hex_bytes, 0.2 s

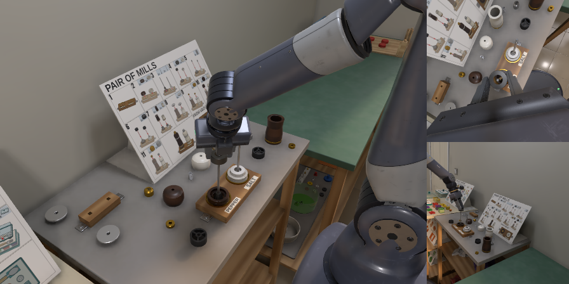R 15 477 630, -5 89 45, 99 -1 12, 39. Base. Camera 648, 0 58 82, 100 -1 0

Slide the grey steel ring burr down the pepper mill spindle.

72B8019BE800800800BC4800800800
